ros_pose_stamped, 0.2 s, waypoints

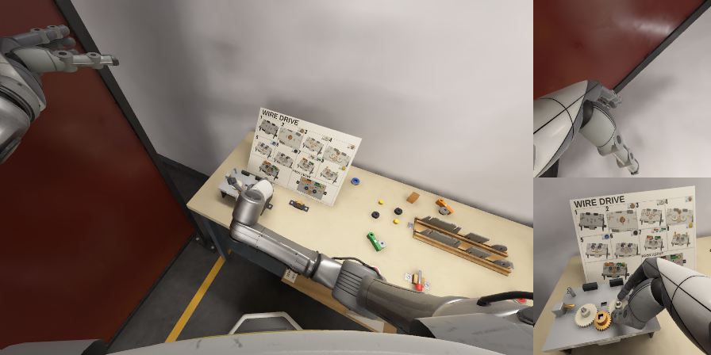R 609 28 110, 49 38 -78, 58 -82 -4, 13, tips 15 29 135, 17 66 136, 7 49 68, -11 46 61. L 552 291 635, 83 -56 -10, -56 -82 -7, 104, tips 9 10 133, 25 -112 135, 6 -113 135, -11 -113 131. Base. Camera 130 -1 781, 62 -3 -78, -5 -100 0
right_pose: {position: {x: 0.6094, y: 0.0276, z: 0.1097}, orientation: {x: -0.902, y: -0.280, z: -0.306, w: 0.118}}
right_gripper: {position: 0.0126}
right_thumb: {thumb_x: 0.0149, thumb_y: 0.0286, thumb_z: 0.1345}
right_index: {index_x: 0.0173, index_y: 0.0660, index_z: 0.1357}
right_middle: {middle_x: 0.0068, middle_y: 0.0489, middle_z: 0.0683}
right_ring: {ring_x: -0.0109, ring_y: 0.0459, ring_z: 0.0613}
left_pose: {position: {x: 0.5519, y: 0.2907, z: 0.6346}, orientation: {x: 0.701, y: -0.241, z: 0.648, w: 0.173}}
left_gripper: {position: 0.1037}
left_thumb: {thumb_x: 0.0088, thumb_y: 0.0099, thumb_z: 0.1331}
left_index: {index_x: 0.0249, index_y: -0.1125, index_z: 0.1348}
left_middle: {middle_x: 0.0065, middle_y: -0.1125, middle_z: 0.1353}
left_ring: {ring_x: -0.0114, ring_y: -0.1133, ring_z: 0.1313}
base: {forward: 0.0000, left: 0.0000, turn_left: 0.000}

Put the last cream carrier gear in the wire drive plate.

right_pose: {position: {x: 0.6094, y: 0.0276, z: 0.1055}, orientation: {x: -0.902, y: -0.280, z: -0.306, w: 0.118}}
right_gripper: {position: 0.0000}
right_thumb: {thumb_x: 0.0159, thumb_y: 0.0375, thumb_z: 0.1325}
right_index: {index_x: 0.0185, index_y: 0.0568, index_z: 0.1331}
right_middle: {middle_x: 0.0067, middle_y: 0.0490, middle_z: 0.0680}
right_ring: {ring_x: -0.0109, ring_y: 0.0459, ring_z: 0.0614}
left_pose: {position: {x: 0.5517, y: 0.2908, z: 0.6346}, orientation: {x: 0.702, y: -0.241, z: 0.648, w: 0.173}}
